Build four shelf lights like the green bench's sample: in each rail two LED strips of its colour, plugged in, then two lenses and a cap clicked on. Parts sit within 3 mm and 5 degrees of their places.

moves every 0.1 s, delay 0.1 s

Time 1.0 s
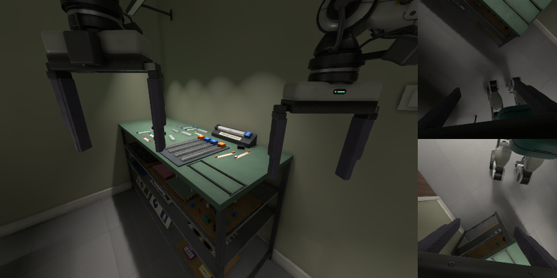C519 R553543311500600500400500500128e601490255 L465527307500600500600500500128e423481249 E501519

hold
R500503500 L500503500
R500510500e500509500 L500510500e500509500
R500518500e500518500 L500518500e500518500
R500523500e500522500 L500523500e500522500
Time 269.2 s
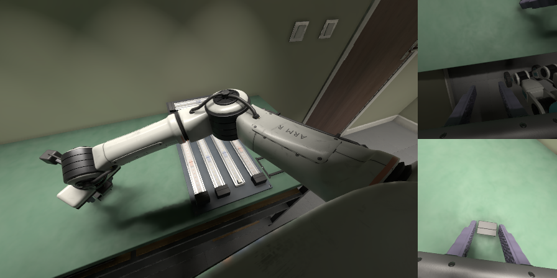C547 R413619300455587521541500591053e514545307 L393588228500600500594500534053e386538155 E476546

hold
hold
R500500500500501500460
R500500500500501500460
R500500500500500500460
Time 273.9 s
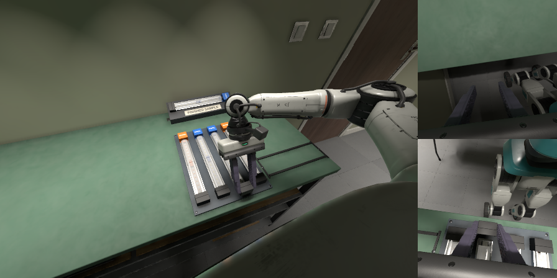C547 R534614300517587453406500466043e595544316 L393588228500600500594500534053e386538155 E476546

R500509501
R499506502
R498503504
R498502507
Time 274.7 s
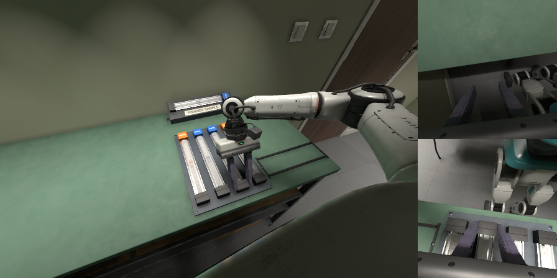C547 R532617305517587453406500466043e593546317 L393588228500600500594500534053e386538155 E476546

R496501513504500502500
R495501515
R495501516505500502500
R495501517
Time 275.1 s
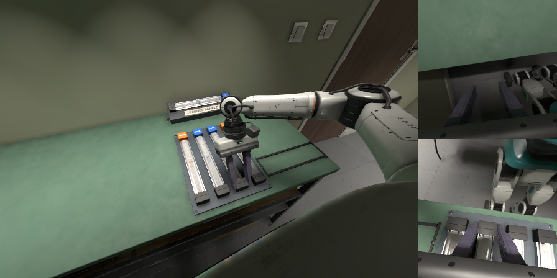C546 R532617306517586453406500466043e591547318 L393588228500600500594500534053e386539156 E476546

R495501516
R497501510504500501500
R499501503502500501500
R501500499501500501500
R502500495500500500500
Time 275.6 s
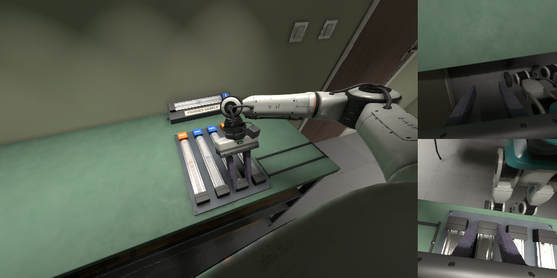C547 R532617305517586453406500466043e592547317 L393588228500600500594500534053e386538155 E476546

R502500495
hold
R502500495
hold
R502500495499500500510
R501500497
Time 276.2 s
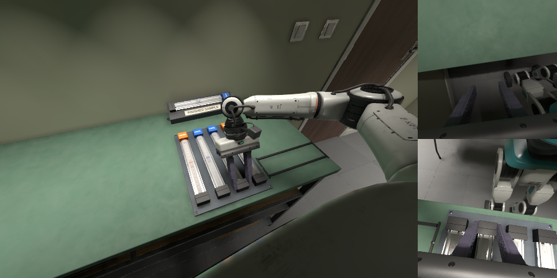C547 R532617305517587453406500466043e593546316 L394588228500600500594500534053e386538155 E476546

R500500500500500500500
hold
hold
hold
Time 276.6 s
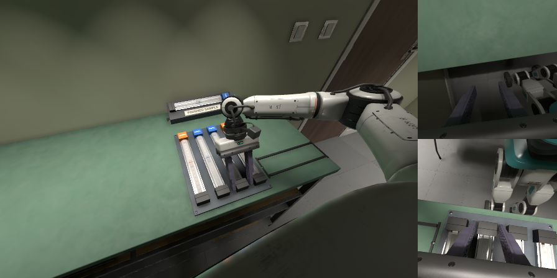C547 R532617305517587453406500466053e592547317 L393588228500600500594500534053e386538155 E476546

hold
hold
R501493500
R502485501502500501500
R508477502506500502500
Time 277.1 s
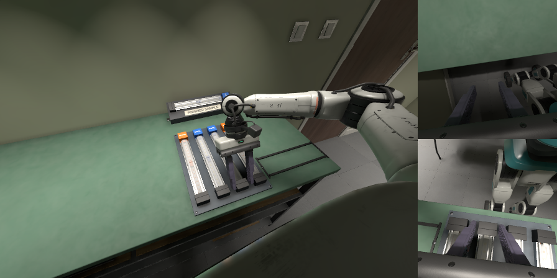C547 R533615305517587453406500466053e593546317 L393588228500600500594500534053e386538155 E476546

R516473503511500503507
R522474505515500505500
R525478506516500506500
R526480506517500506500
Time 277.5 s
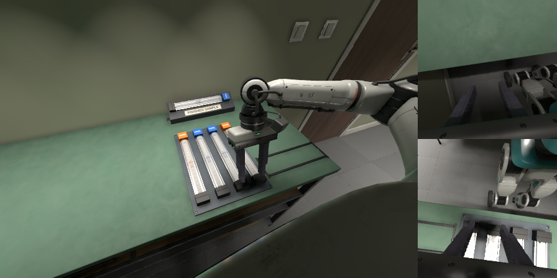C547 R540604307511595470406500466060e604540311 L393588228500600500594500534053e386538155 E476546

R525480506517500506500
R522483505515500505500
R518486505512500504500
R512491504507500502500
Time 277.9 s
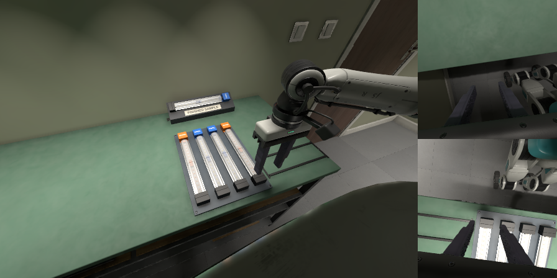C547 R550596310502600494406500466060e620536297 L393588228500600500594500534053e386538155 E476546

R507495502504500501500
hold
hold
R500500500
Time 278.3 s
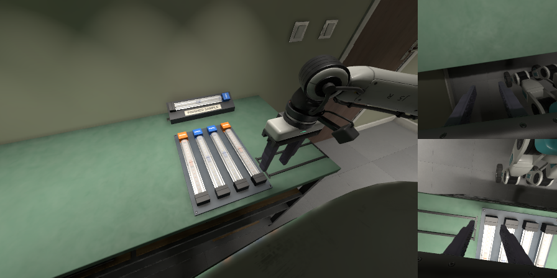C547 R553594310500600500406500466060e625535291 L393588228500600500594500534053e386538155 E476546

hold
hold
hold
hold
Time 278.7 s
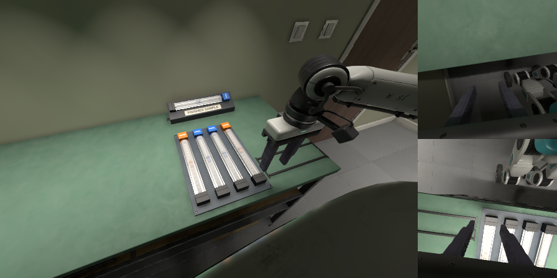C547 R553594310500600500406500466060e625535291 L393588228500600500594500534053e386538155 E476546

hold
hold
hold
hold
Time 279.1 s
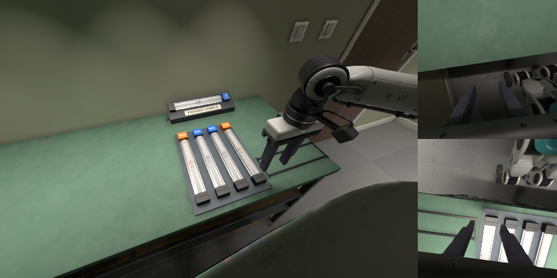C547 R553594310500600500406500466060e625535291 L393588228500600500594500534053e386538155 E476546

done
